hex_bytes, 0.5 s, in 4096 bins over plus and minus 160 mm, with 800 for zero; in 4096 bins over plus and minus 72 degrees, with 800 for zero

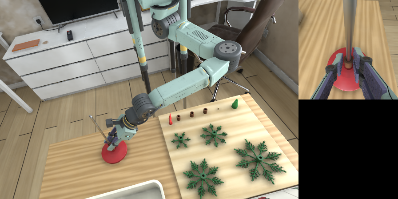R -260 648 339, -69 71 -18, -25 0 97, 21. Camera 718, -11 75 65, 99 15 0

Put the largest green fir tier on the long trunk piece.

846802780800800800BB9
